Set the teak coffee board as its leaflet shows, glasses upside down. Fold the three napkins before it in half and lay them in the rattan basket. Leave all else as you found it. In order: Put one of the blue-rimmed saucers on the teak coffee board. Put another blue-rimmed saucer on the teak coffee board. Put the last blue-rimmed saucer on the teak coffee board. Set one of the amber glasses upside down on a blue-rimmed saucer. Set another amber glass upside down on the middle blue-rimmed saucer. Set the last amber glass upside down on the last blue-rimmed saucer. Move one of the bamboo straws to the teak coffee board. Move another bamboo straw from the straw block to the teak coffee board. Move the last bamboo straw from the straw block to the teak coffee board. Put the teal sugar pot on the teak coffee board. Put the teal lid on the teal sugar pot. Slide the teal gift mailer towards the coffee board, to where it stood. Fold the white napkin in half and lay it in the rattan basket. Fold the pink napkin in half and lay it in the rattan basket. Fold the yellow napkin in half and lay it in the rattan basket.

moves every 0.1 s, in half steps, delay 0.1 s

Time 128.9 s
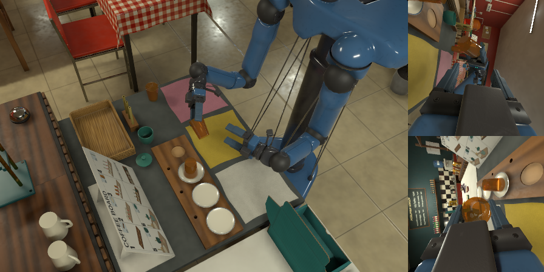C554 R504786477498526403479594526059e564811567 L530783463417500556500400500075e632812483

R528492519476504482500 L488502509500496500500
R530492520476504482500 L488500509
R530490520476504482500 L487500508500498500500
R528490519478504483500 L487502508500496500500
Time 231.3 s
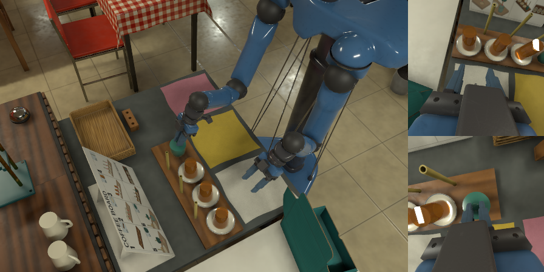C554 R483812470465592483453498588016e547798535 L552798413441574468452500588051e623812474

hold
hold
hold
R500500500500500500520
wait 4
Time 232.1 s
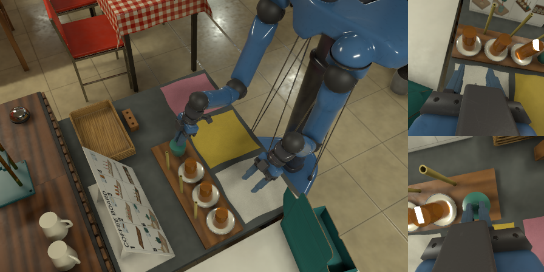C554 R483813470465592483453498588033e547798535 L552798413441574468452500588051e623812474

hold
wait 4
R500498500 L500498500
R500488500e500490500 L500488500e500490500
R500472500e500474500 L500474500e502474501
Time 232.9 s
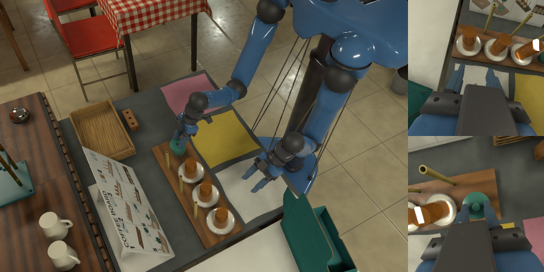C554 R483812470465592483453498588036e546797535 L552798413441574468452500588051e623811473

R502458501e500462500 L500460500e498462499
R502450501e497458498 L502450501e495458494
R500452500e497458498 L502452501e496458495
R500456500e498458499 L500456500e497460498
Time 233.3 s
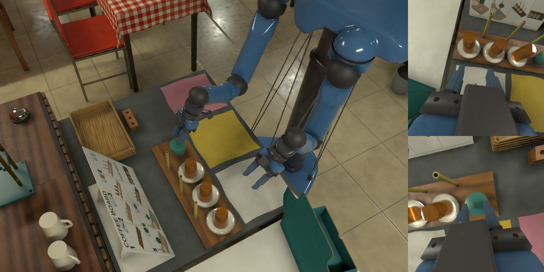C554 R483802470465592482453499588036e546788535 L552788413441574468452500588051e622802473

R500462500e502460501 L500462500e500460500
R500462500e502460501 L500462500e502460501
R502468501e502462504 L500468500e505460506
R502482501e504472505 L500480500e508470509
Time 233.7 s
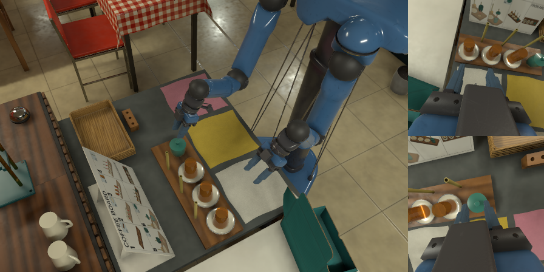C554 R483794470465592483453498588036e546779535 L552779413441574468452500588051e622793473

hold
hold
hold
L500498500
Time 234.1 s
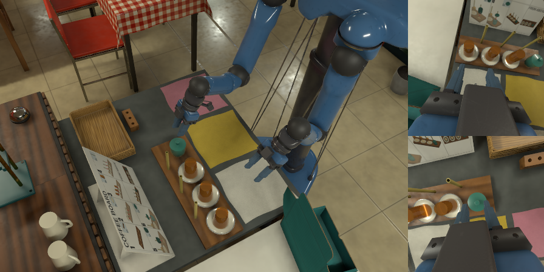C554 R484793470465592483453498588036e547778535 L552778413441574468452500588051e623792474

hold
L502500501500496500500
L503502502500490500497
L508506503500482500500
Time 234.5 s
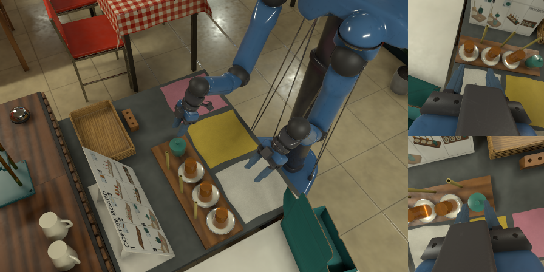C554 R483793470465592483453498588036e547778535 L552778413442574466449500586051e624792475

L509510504500476500500
L509512504500472500500
L509510504500470500500
L511510506500470500500
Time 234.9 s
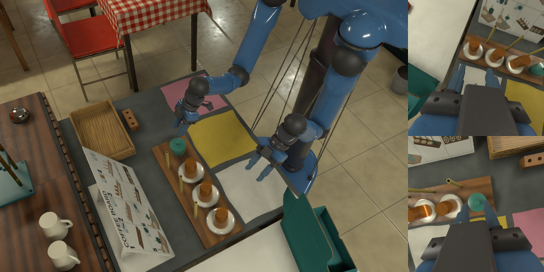C554 R483793470465592483453498588036e547778535 L554781414449574456435500576048e627792479

L511512506500472500500
L511512506500472500500
L511512506500472500497
L511512506500472500500
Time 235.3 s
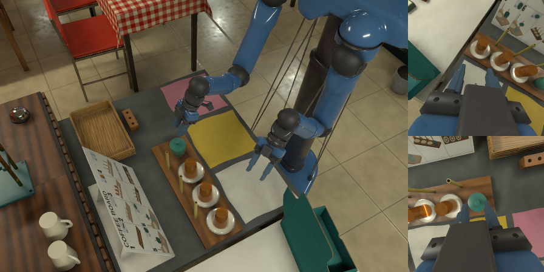C554 R483792470465592483453498588036e547778535 L556783415460574446420500559045e630792480

L512512504500470500500
L516508502498470499500
L523506500496472499500
L528504496494472501500
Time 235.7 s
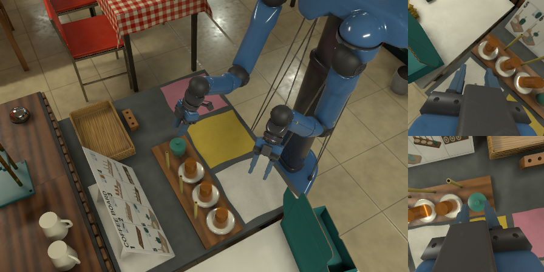C554 R483793470465592483453498588036e547778535 L559785416473574438408500540045e631792481

L529504494494472501500
L529502494494472501500
L530502497494470501500
L530502497494470501500
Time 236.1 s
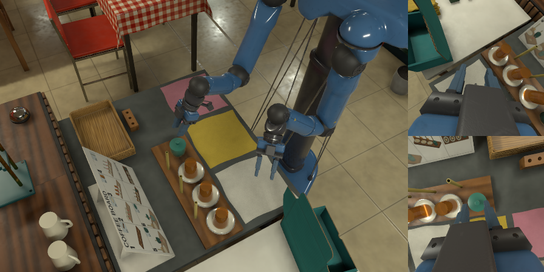C554 R484792470465592483453498588036e547778535 L566786415487571430402501519045e633792481

L528504496494472501500
L528504496494472501500
L530502497496472502497
L533504490496472499500
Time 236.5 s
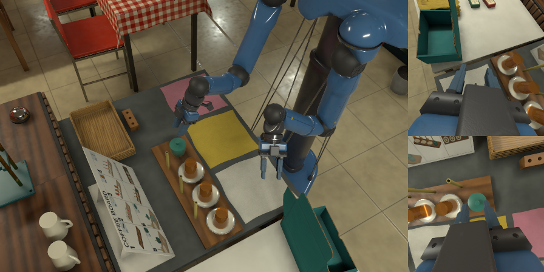C554 R483792470465592483453498588036e547778535 L573787414504567426400500494045e633792481

L538506476494470498500
L534504471496474499500
L528504476496482499500
L518502486497490500500
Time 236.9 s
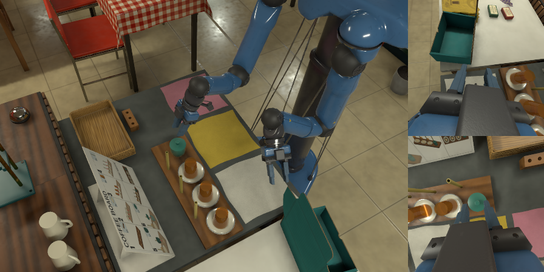C554 R483793470465592483453498588036e547778535 L580788408519564426403500475042e632792480

L508500496500496500500
hold
L500500500498500499497
L500500500498500499497
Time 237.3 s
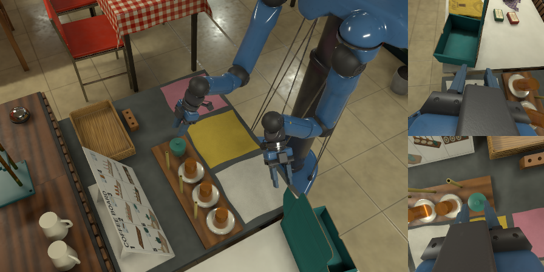C554 R483792470465592483453498588036e547778535 L581788408520564426404500473042e632792481

L500500500500500500500
hold
hold
hold
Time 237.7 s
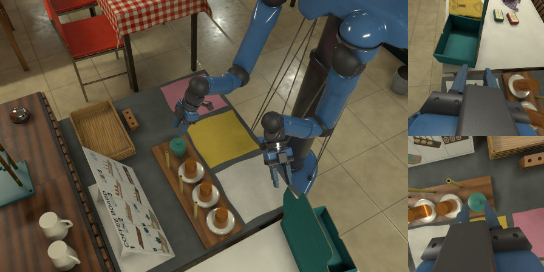C554 R483792470465592483453498588036e547778535 L581789408520564426404500473039e632792481

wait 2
L500502497
L502506494
L503506492
L503506492
L502506491
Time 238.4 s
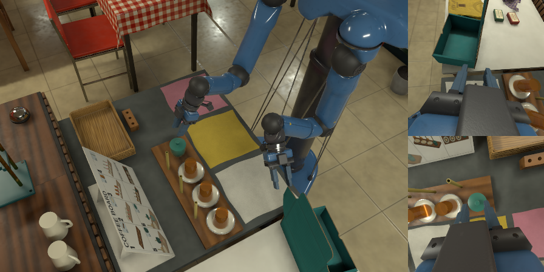C554 R483792470465592483453498588036e547778535 L582790406520564426404500473039e632792481

L502506491
L503506492
L503508492
L503508492
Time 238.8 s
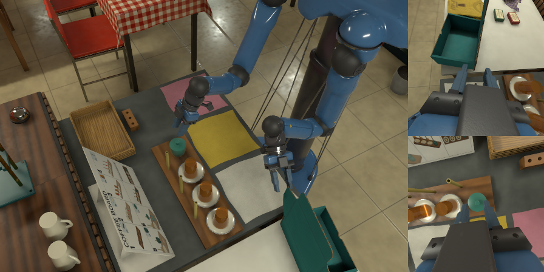C554 R483792470465592483453498588036e547778535 L582792404521564426404500473039e632792481

L503506492
L502506491
L502506491
L503506492
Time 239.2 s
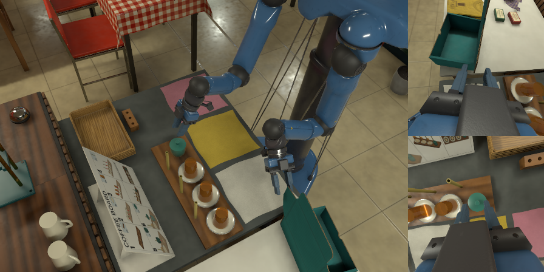C554 R483792470465592483453498588036e547778535 L583793402521564426404500473039e632792482

L503506492
L503506492
L503506492
L503506492
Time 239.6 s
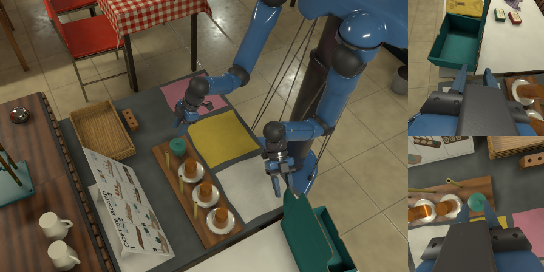C554 R483792470465592483453498588036e547778535 L583795401521564426404500473039e633792482

L502508491
L500508493
L502506494
L504502495
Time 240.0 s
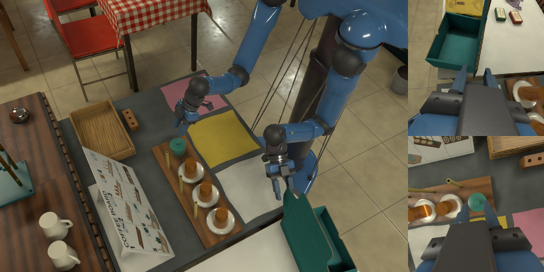C554 R483792470465592483453498588036e547778535 L584796399520564426404500473039e633792482

hold
hold
hold
L499500502502500501495
hold
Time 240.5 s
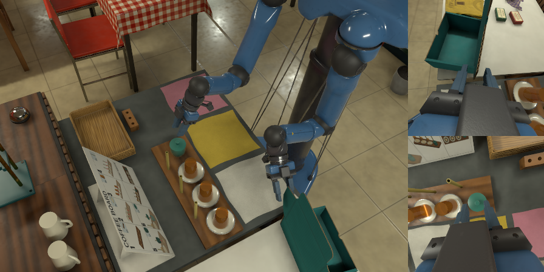C554 R483792470465592483453498588036e547778535 L584797399520564426404500473039e633792482

L500500500500500500500
hold
L500500500500500500495
hold
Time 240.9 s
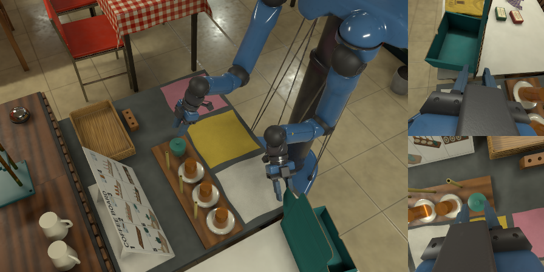C554 R483792470465592483453498588036e547778535 L584797399520565426404500473029e633792482

L500498500500500500495
hold
L500500500500500500495
hold
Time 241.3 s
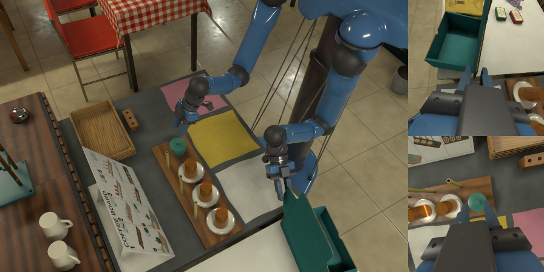C554 R483792470465592483453498588036e547778535 L584796399520565426404500473019e633792482

L500500500500500500495
hold
L502498501500500500496
hold
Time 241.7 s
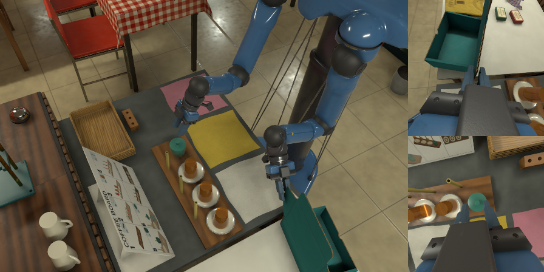C554 R483792470465592483453498588036e547778535 L584797398520565426404500473010e633792482

L500500500500500500497
hold
L500500500500500500497
hold
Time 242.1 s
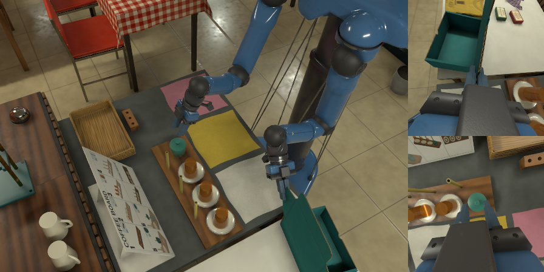C554 R483792470465592483453498588036e547778535 L584796399520565426404500473006e633792482

hold
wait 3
L498500499
L495500496500498500500
L492500494500496500500
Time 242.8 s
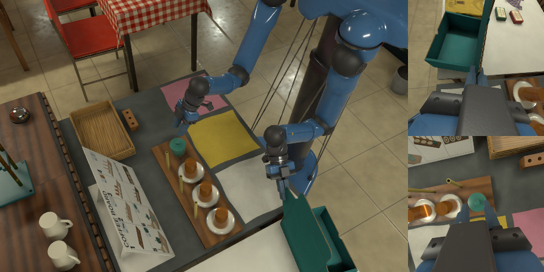C554 R484792470465592483453498588036e547778535 L583796398521565427404500472006e632792482

L490500493500496500500
L489500494500496500500
L491500496500496500500
L492500494500496500500
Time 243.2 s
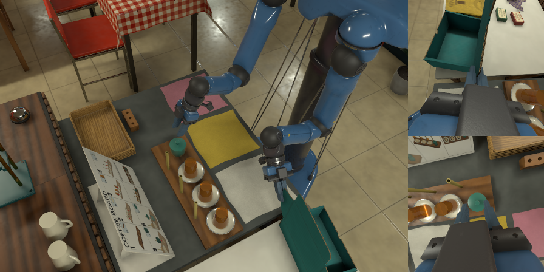C554 R483792470465592483453498588036e547778535 L581796397523565427405500470006e629792479

L492500494
L492500494500496500500
L492500494
L489500494500496500500
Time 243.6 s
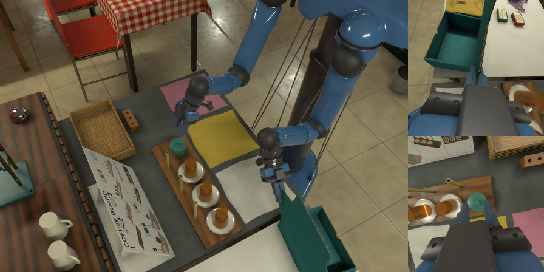C554 R483792470465592483453498588036e547778535 L580796396525565428406500467006e626792478

L491500496
L492500494500498500500
L492500494500496500500
L490500493500496500500
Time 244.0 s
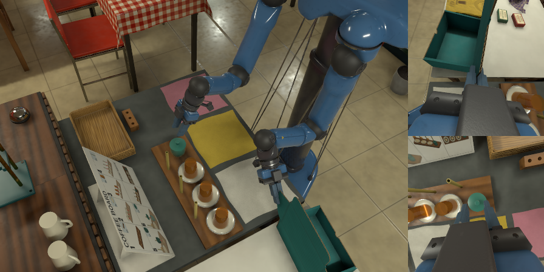C554 R483792470465592483453498588036e547778535 L577796394528565429407500464006e623792476

L489500494500496500500
L491500496500496500500
L492500494
L490500493500498500500
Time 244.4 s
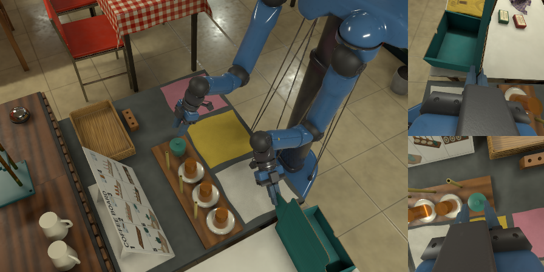C554 R483792470465592483453498588036e547778535 L576796393530565430408500462006e620791474

L489500494499496502500
L491500496499496502500
L492500494500496500500
L492500494500496500500
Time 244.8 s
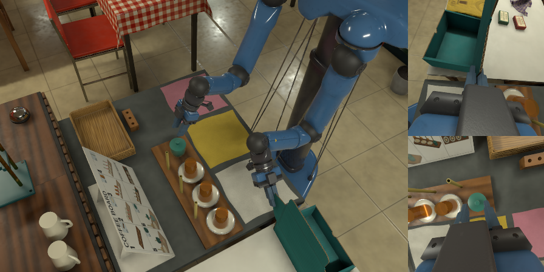C554 R483792470465592483453498588036e547778535 L573796392532564430409500458006e617791472

L492500494500496500500
L491500496
L489500494500498500500
L490500493500496500500
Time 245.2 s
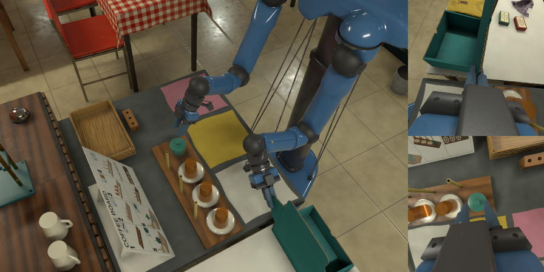C554 R483792470465592483453498588036e547778535 L571796391534564431410500456006e614791470

L492500494500496500500
L491500496500496500500
L491500496500496500500
L494500495
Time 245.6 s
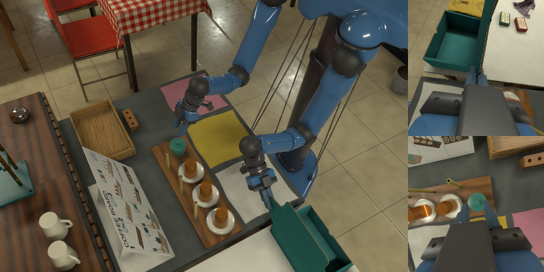C554 R483792470465592483453498588036e547778535 L569796390536564433412501453006e611790468

hold
L498500499
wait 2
L500500500499500502524
hold
L500500500500500500500
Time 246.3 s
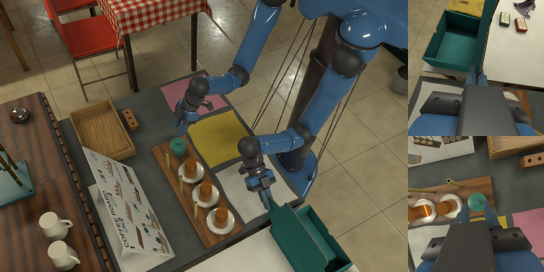C554 R483792470465592483453498588036e547778535 L569796389536564432412500453006e610790468

hold
hold
hold
hold
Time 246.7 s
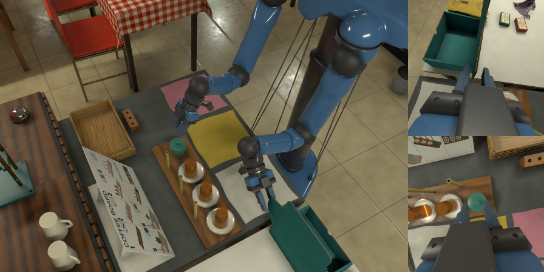C554 R483792470465592483453498588036e547778535 L569797389536564432412500453030e610790468

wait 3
R506500502502498501500 L492488514
R514502505502494501500 L486478529
R521502508503490500500 L483476535503506502500
R527504510504486501500 L484480538508512503500
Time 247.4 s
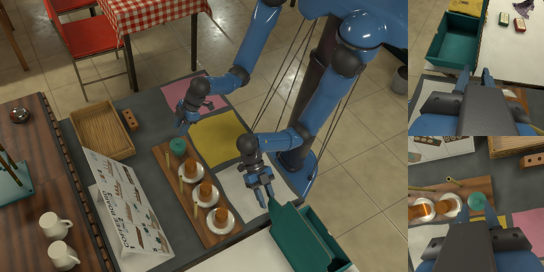C554 R486793471465592482449497586036e548779536 L566793394534565432411500455030e609790469

R529506512506486502500 L489494532509518504500
R530504510506488502500 L493506522511524508500
R528504509504486501500 L497512518513526510500
R528504509504486501500 L497512518514526508500
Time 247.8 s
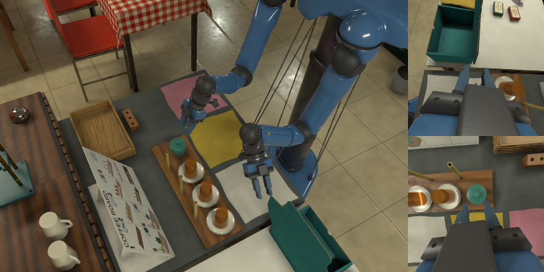C554 R492794473466592482440493580036e552782539 L564793400519572434405498470030e614791472

R529506512506488502500 L497512518514528508500
R529506512506486502500 L496512519514528511500
R527504510504486501500 L497512520514526511500
R528504509504488501500 L497512520513526510500
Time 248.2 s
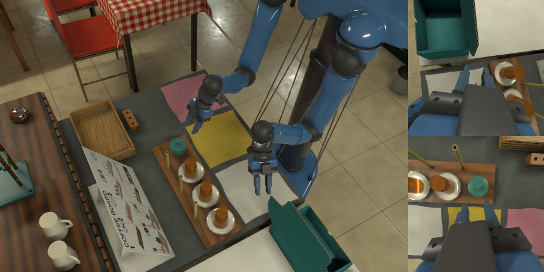C554 R498795475466592482433490573036e556784542 L563796404503579439401494488030e621792475

R530506510506486502500 L497512520514526508500
R529506512506486502500 L497510520514526508500
R527504510504488501500 L499510522513526510500
R528506509504486501500 L496510522513526510500
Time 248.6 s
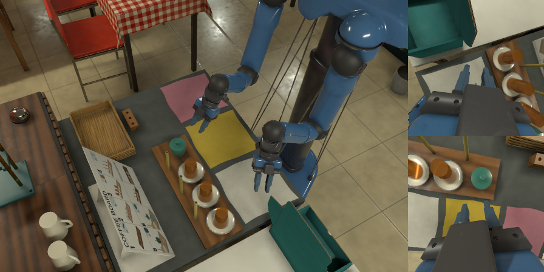C554 R505796478467593482425486565036e559786545 L563799409483585450401486510030e627792478

R525508504504486501500 L498512523514528508500
R521508498504488501500 L498510523514528508500
R520510493506486499500 L499510522513526510500
R519512492506486499500 L497510520513526510500
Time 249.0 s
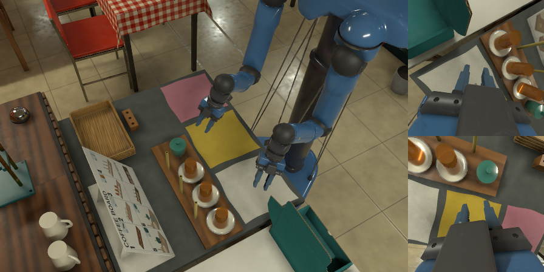C554 R510798478468593482420483557036e561787547 L562801414470588462406479526030e630792482

R519510492506486499500 L499510522514526508500
R520510493506486499503 L499510522512526507500
R520510493504488498500 L502510514504528501500
R519512494504488498500 L504510505498530493503
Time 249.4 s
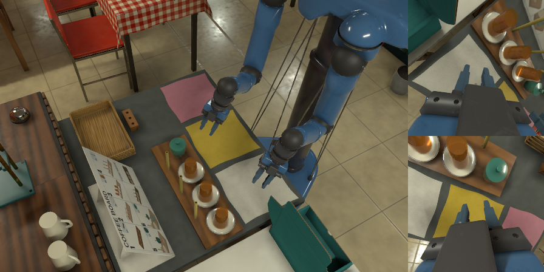C554 R514801476470594483414481547036e563787547 L562803418459588477414471542030e631792483

R518512493506486499500 L504510501494528491500
R519512492506486499504 L504510501492528491504
R519510492504486501500 L504510501493530490500
R520510493504486501500 L506510502494530491500
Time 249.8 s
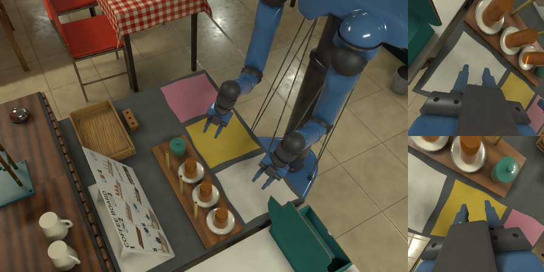C554 R518803474473595484409480538040e564787547 L563806419461590482424479562034e630792482

R520510493504486498500 L506510502493528492500
R520510493504486498500 L506512502493528490500
R518512493506488499500 L506510502493528490503
R518512493506488499503 L504510501492528491500
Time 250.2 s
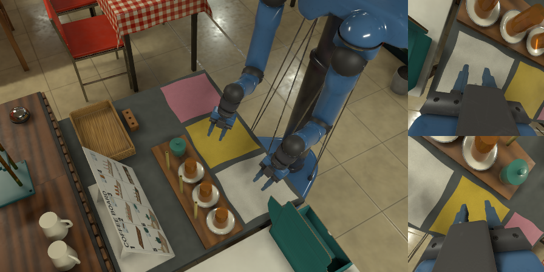C554 R523806473475596485406479526040e565787547 L564808419464592486441489580037e630792482

R520510493506486499500 L504510501492528491500
R520510493506486499500 L506510502494528491500
R519510492504486498500 L507510500494530491500
R519510492504486498500 L506508499492530491503
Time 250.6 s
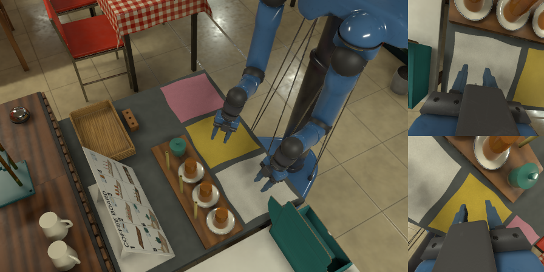C554 R527808471477596486404479516043e566787546 L565810419467594489457496590037e629792481

R520510493506486499500 L504508501492528491500
R519510494504488501500 L504510501494528491500
R518510493504488501500 L507510500494528491500
R519512492506486499500 L507510500492528491503
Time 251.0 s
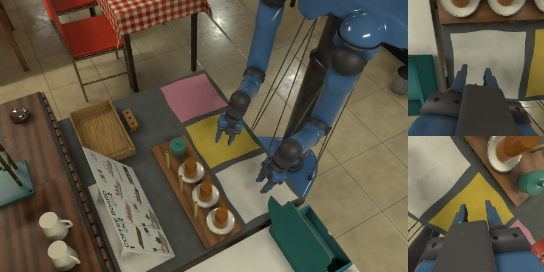C554 R531811470478597487402479506043e567787546 L566813419471595491479503598040e628792480

R520510493504486498500 L504510501492530491500
R519510494504486498503 L504510501493530490500
R519512494506486499500 L506510499493528490500
R519510492506486499500 L507510500494528491500
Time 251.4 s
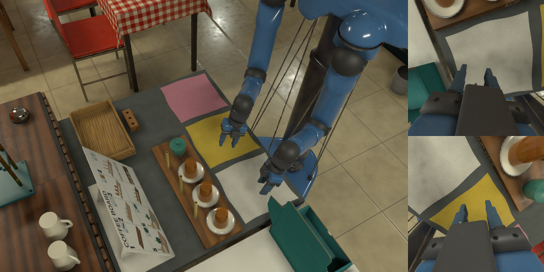C554 R536814468481598489402480493043e568787545 L568815419477597491505511599043e628792480

R518510489504486498500 L506508502493528492500
R521512486504488498500 L506508499493528492503
R523512482505488496500 L507510498494530491500
R523512482505488494500 L508510496496530492500
